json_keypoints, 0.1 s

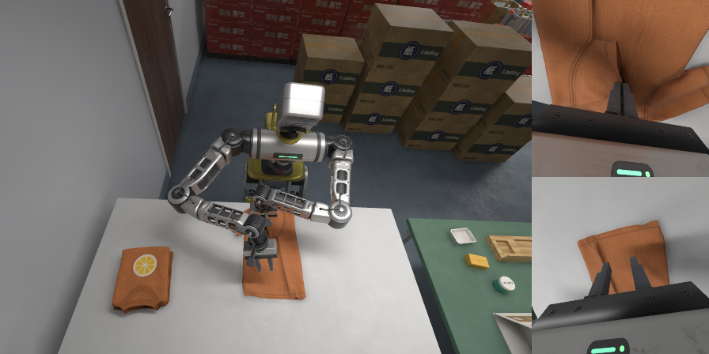R 485 -79 912, 31 25 -92, 0 -96 -26, 34. L 250 -69 829, 0 13 -99, 0 -99 -13, 3. Base. Camera 838 -180 1892, -62 9 -78, 2 99 10
{"right": {"points": [447.7, -108.6, 1021.6, 485.2, -52.6, 918.7, 485.0, -104.7, 904.4]}, "left": {"points": [250.3, -84.6, 948.1, 250.2, -80.1, 827.6, 250.3, -57.7, 830.6]}, "base": [0.0, 0.0, 0.000]}

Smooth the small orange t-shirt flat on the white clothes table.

{"left": {"points": [250.3, -81.1, 959.0, 250.2, -75.2, 838.8, 250.3, -55.4, 841.4]}, "base": [-0.1, 0.0, 0.000]}
